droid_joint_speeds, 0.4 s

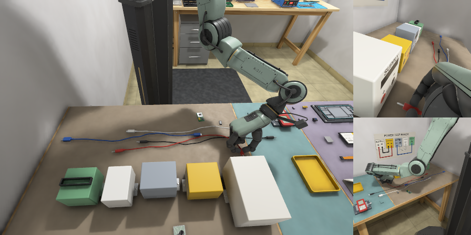R joints 15 16 69 -40 -97 139, 503 -289 24, 18 -30 -94, -85 -53 0, 0, tips 22 41 128, 25 65 130, 8 54 76, -14 52 67. Torso joints 729. Base. Camera 453 -673 564, -33 56 -76, 84 54 3

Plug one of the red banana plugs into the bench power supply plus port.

[0.13, 0.23, -0.28, 0.12, -0.03, -0.17, 1.00, 0.000, 0.000, 0.000, 0.000, 0.000, 0.000, 0.000, 0.000, 0.000, 0.000, 0.000, 0.000, 0.000, 0.000, 0.000, 0.000]
